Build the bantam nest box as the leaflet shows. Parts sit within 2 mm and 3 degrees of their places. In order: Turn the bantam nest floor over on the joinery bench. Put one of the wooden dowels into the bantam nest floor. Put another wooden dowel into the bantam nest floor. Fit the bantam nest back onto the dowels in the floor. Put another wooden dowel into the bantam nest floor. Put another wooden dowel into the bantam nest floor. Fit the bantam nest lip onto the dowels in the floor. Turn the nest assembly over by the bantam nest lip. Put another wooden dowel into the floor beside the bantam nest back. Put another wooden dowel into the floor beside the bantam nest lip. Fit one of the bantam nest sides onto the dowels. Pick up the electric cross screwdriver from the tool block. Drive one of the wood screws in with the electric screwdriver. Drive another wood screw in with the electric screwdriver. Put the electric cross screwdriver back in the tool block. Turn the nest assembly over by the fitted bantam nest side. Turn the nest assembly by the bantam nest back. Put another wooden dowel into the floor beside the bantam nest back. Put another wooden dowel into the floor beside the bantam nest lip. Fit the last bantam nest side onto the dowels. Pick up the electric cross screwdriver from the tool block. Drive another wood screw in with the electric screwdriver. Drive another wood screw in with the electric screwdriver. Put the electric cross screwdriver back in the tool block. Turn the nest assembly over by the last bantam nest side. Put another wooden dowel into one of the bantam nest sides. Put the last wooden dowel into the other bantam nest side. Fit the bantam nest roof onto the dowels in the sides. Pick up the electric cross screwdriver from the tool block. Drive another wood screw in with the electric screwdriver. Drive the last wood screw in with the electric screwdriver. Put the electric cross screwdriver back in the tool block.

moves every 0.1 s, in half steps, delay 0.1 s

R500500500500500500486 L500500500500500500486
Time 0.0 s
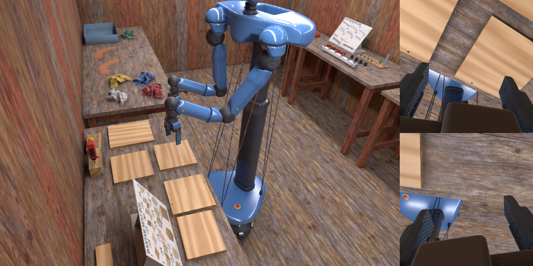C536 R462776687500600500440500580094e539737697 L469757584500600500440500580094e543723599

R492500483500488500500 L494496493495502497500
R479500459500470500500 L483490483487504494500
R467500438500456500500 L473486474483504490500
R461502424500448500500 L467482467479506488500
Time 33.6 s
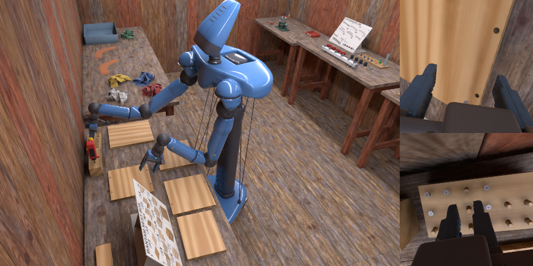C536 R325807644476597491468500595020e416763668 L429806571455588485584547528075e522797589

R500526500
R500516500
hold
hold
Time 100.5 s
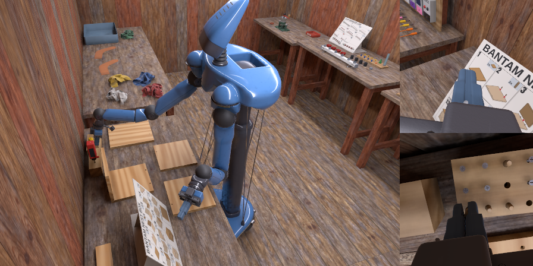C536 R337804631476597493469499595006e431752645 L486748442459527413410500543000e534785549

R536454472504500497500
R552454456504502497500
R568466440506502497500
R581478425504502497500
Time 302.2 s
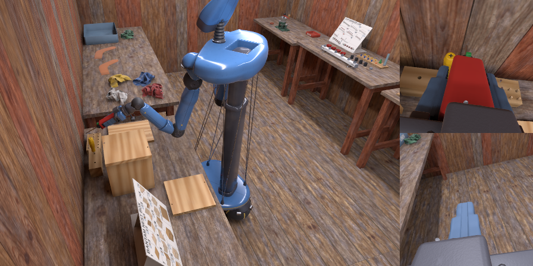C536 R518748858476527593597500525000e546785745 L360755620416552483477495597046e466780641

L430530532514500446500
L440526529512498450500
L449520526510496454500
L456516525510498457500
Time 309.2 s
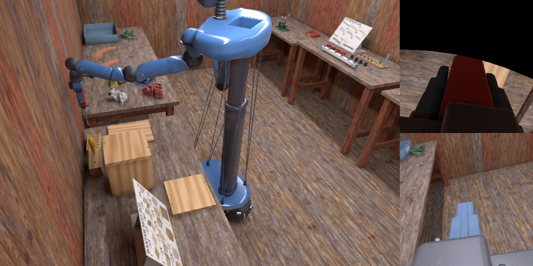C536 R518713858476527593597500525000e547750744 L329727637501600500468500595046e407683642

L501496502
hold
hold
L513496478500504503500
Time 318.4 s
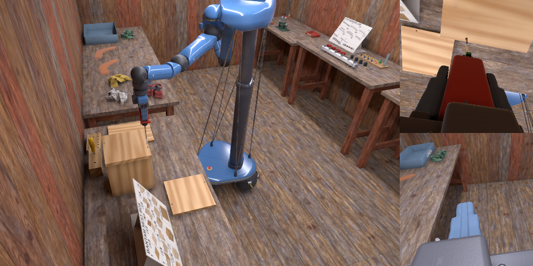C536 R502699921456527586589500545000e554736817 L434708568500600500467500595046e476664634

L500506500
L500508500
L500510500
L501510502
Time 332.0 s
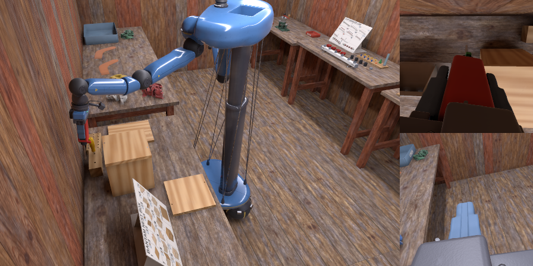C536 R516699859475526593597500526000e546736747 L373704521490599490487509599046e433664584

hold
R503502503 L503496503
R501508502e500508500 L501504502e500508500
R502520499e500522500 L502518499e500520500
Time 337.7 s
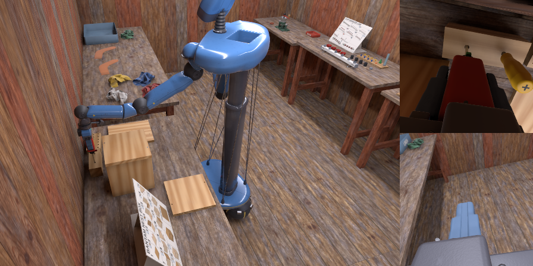C536 R516734859475527593597500526000e546771747 L347774587500600500470500595046e421723617

L500540500
L501548502
L500544500
L500532500
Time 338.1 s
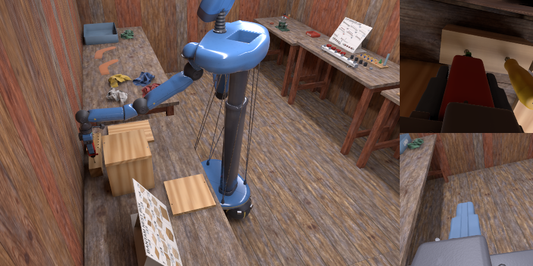C536 R516734859475527593597500526000e546771747 L347784587500600500470500595046e421723617

L500520500501500502524
L500508500
hold
L500500500
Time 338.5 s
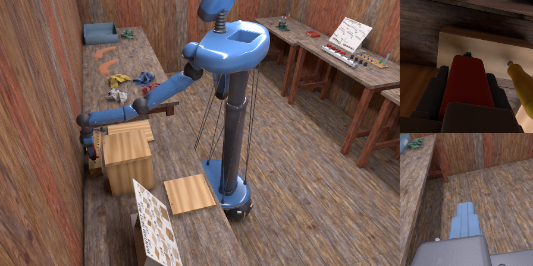C536 R517734860475527593597500526000e546771747 L347787587500600501470499595047e421722617

hold
hold
hold
hold
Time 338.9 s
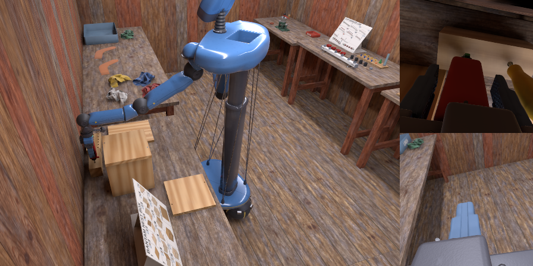C536 R516734859475527593597500526000e546771747 L347787587500600501470499595070e421723617

L501474502
L500448500
L500430500
L503420500
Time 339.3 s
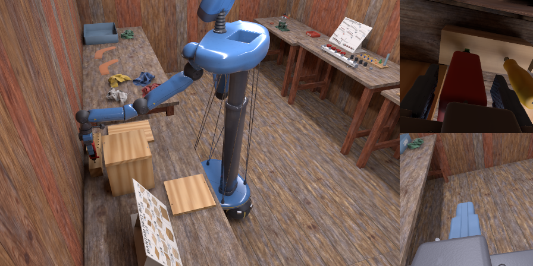C536 R516734859475527593597500526000e546771747 L347777587500600500470499595070e421723617

L503424500
L500436500498498501480
L497452503494486508500
L497470508489472515500
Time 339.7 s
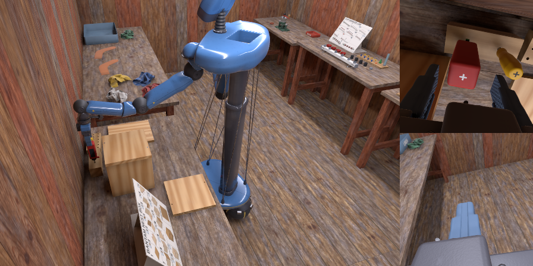C536 R517734859475527593597500526000e546771747 L347763587497600498465501594070e421723617

L498482513487462522500
L499484517487458527500
L503484521486456530500
L505486524486456533500
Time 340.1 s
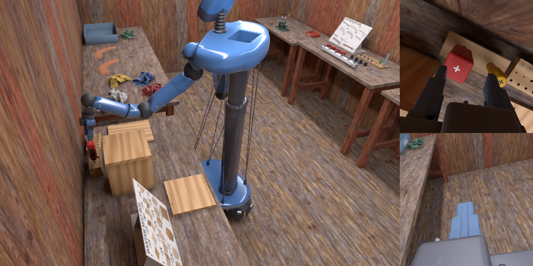C536 R516734859475527593597500526000e546771747 L347759590482597486441501581050e425732622

L508486528486456536500
L511486528487456537500
L515486527489456539500
L518488524489458539500
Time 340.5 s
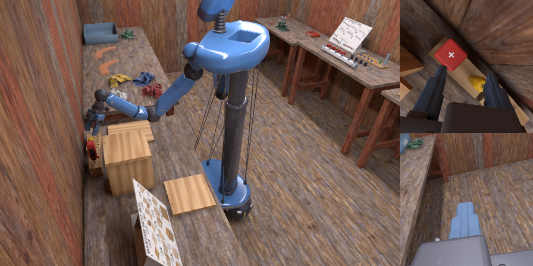C536 R517734860475527593597500526000e546771747 L349756596464587467419488557050e434746631

L522490523491460539500
L528492521493460541500
L533496517493460543500
L537500513493462543500
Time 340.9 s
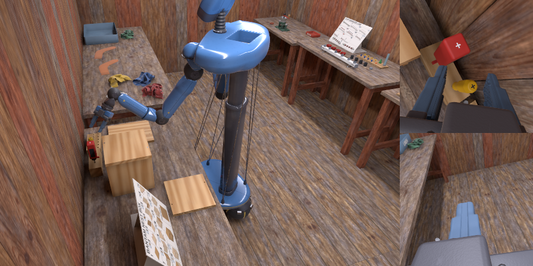C536 R517734859475527593597500526000e546771747 L355754601451568446413460528050e450759642

L542504509494462545500
L548508506494464545500
L552510505495466546500
L555510505495466549500
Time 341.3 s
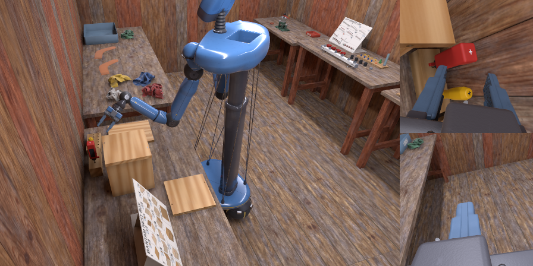C536 R517734860475527593597500526000e546771747 L366755603448548429427432508050e466767647

L558510503493468551500
L561510503495472552500
L565512502496476554500
L569512501493478553500
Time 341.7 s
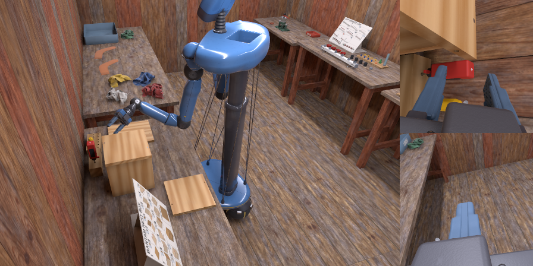C536 R517734860475527593597500526000e546771747 L380758604450524417458409498050e484771648

L568508499493480551500
L564508498496484548500
L551508498497488539500
L538508499496492530500
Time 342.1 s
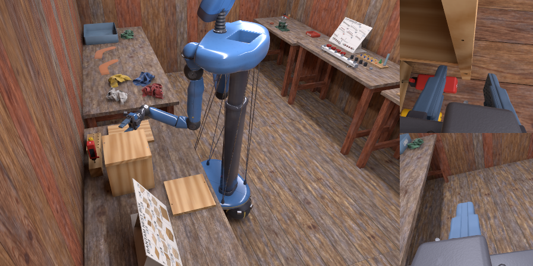C536 R517734859475527593597500526000e546771747 L392759604455506411489401499050e495771648

L521504500499496517500
L506502500500498506500
hold
hold
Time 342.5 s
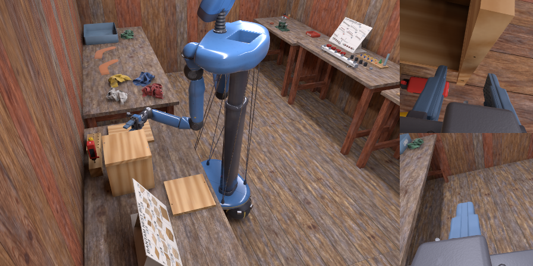C536 R517734859475527593597500526000e546771747 L396760604457500410500400500050e500771647

hold
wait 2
L500500497
hold
hold
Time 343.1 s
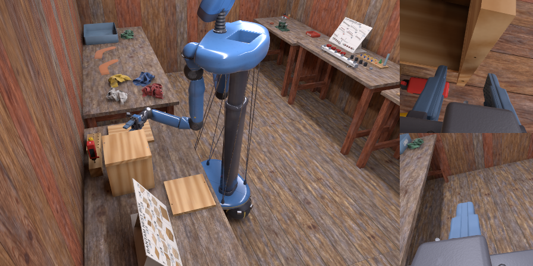C536 R517734859475527593597500526000e546771747 L396760604457500410500400500050e500771647

hold
L493498480500502500500
L485496458
L482498452500502500500
L481500456
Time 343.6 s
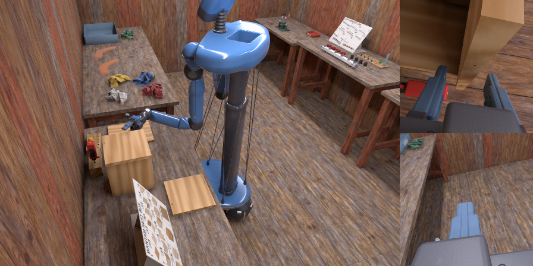C536 R517734860475527593597500526000e546771747 L394760598457500410500400500050e498771648

L480500462
L484500469
L491500484
hold
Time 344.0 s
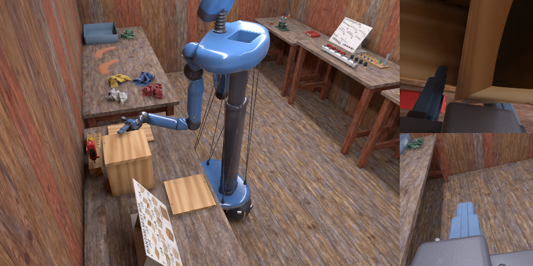C536 R517734860475527593597500526000e546771747 L390760590456500410500400500050e495771648

L500498497
L500498497500500500460
L502498499500500500460
L502500499500502500460
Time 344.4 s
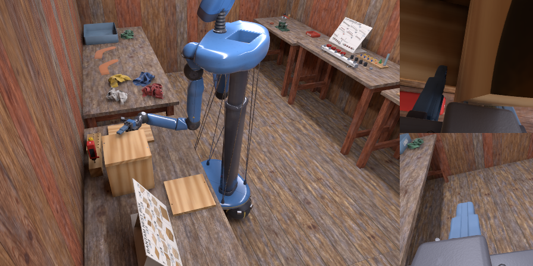C536 R517734860475527593597500526000e546771747 L390760590457500410500400500050e494771648

hold
L502500499500502500461
hold
hold
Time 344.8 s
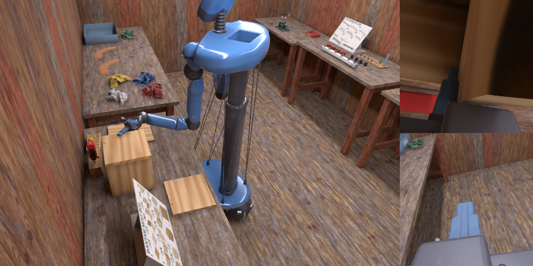C536 R516734860475527593597500526000e546771747 L390760590456500410500400500022e495771648

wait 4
L505476485511500504500
L512454471522500507500
L514440470530500511500
L515434474532498512500
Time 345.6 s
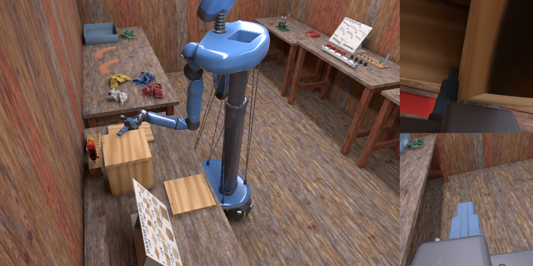C536 R516734859475527593596500526000e546771747 L391754586456509411504401488022e493771647

L510438481535498513500
L508446488532500512500
L506456489530500511500
L510462487529500512500
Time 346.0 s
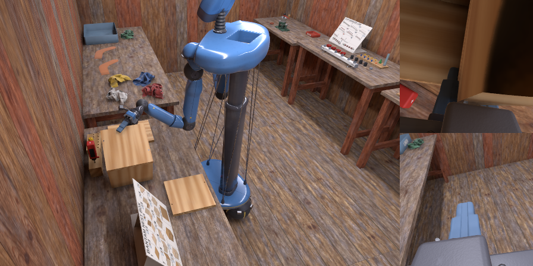C536 R516734859475527593597500526000e546771747 L393744582454531417513410459022e483771645

L511470485528500511500
L514476483528500511500
L516482478525498513500
L518492472523496512500
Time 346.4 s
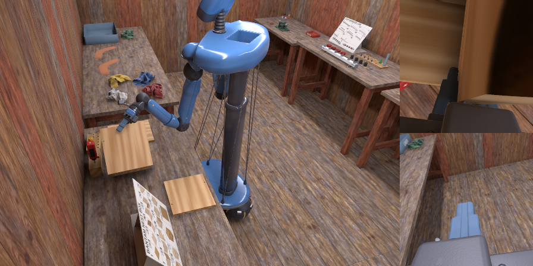C536 R516733859475526593597500526000e546771747 L395741578450549429520427435023e476769639

L521504463525498510500
L523516456528498511500
L524526448532498512500
L527532440532498512500
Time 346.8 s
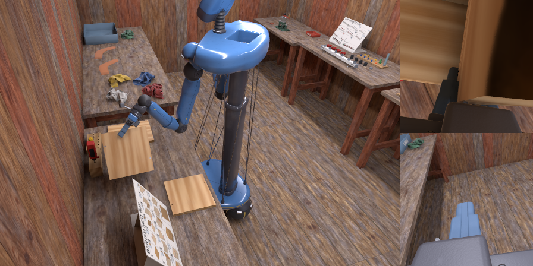C536 R516734859475527593597500526000e546771747 L398745568445560442527447420022e475768632

L530534434529498509500
L529538435528498508500
L528540441528498508500
L525542447525498508500
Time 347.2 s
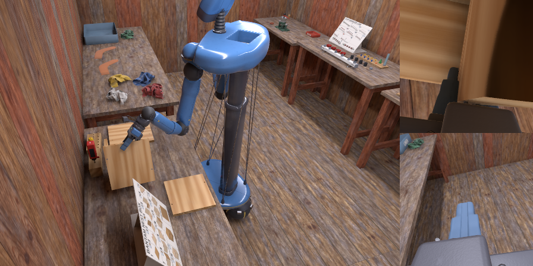C536 R516734859475527593597500526000e546771747 L403754555440567456530468410022e477767626

L519538457520498504500
L514532470515498503500
L511526480511498501500
L508524485508498501500
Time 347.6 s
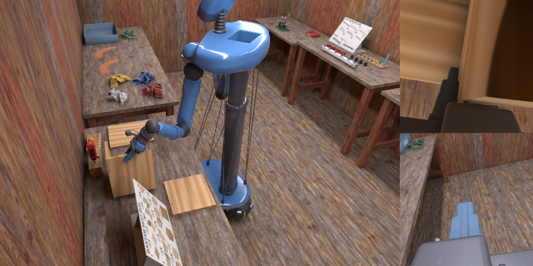C536 R516734859475526593597500526000e546771747 L407763544436569467532486406022e479766621

L505522488507500499500
L504524489511500501528
L502518496
hold
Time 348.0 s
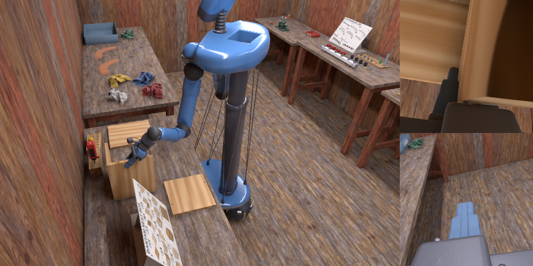C536 R517734859475527593597500526000e546771747 L409768539434570474533495406023e480765617

hold
hold
hold
hold
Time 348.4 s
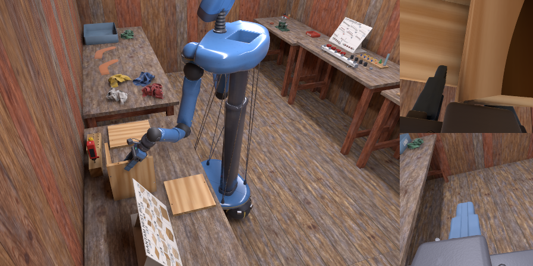C536 R517734860475527593597500526000e546771747 L409769540434571473533495406050e480765618

hold
L514486507
L529470512
L539460514
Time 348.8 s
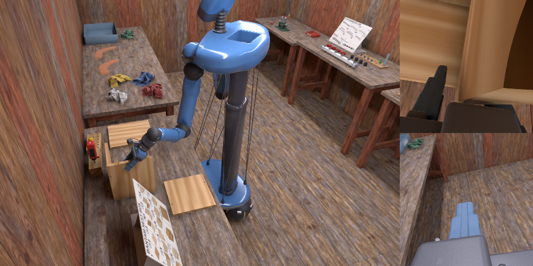C536 R516734859475527593597500526000e546771747 L410768540435571473533495406050e480765618

L540456516
L540458516
L533464514
L519480507
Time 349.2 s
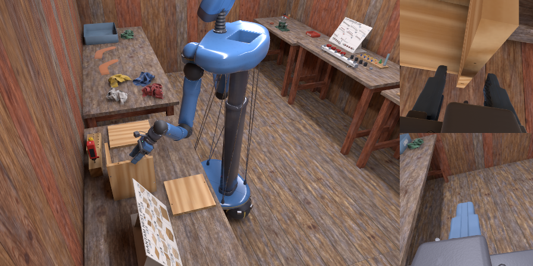C536 R517734859475527593597500526000e546771747 L419758544435571473533495406050e482765618

hold
hold
hold
hold
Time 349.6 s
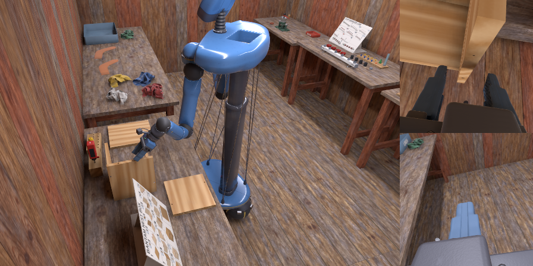C536 R517734859475527593597500526000e546771747 L421756545435571473533495406050e483765617

R500496500 L500494500
R500482500e500482500 L500480500e499482496
R500464500e500464500 L500466500e499464498
R500454500e498456501 L500456500e499456498
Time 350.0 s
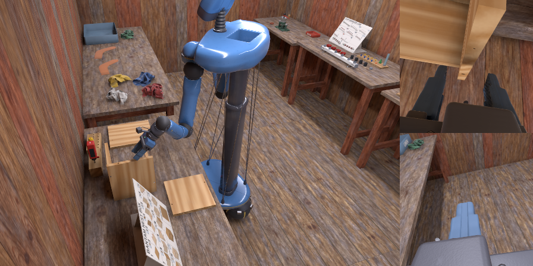C536 R516731859475527593597500526000e546770747 L421753545435571474533495406050e483764617

R502454499e498458504 L501454502e499456496
R503458500e500460503 L500456500e499458496
R501468502e500462494 L500466500e501462502
R498484501e502474490 L500484500e501474504
